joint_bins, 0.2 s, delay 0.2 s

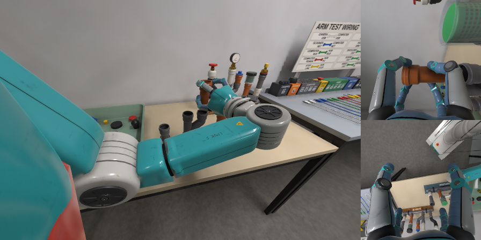R joints 107 40 -78 78 -69 96 151, 487 -100 465, 0 0 -100, 0 100 0, 126, tips 0 -73 123, 72 0 123, 0 72 123, -72 0 123. L joints 21 -5 -27 84 -87 -99 122, 482 264 258, 42 91 0, 64 -30 -71, 46, tips 0 26 122, 32 0 122, 0 -34 122, -27 0 122. Torso joints 523. Base. Head 43 33. Camera 141 61 397, 61 57 -55, 68 -73 0

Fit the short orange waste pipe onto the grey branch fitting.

128 128 128 128 128 128 128 255 128 128 128 128 128 128 128 128 128 128 128 128 128 128 128 125 128 128 131 65 128 128 128 128 128 128 128 128 128 128 128 128 128 128 128 128 128 128
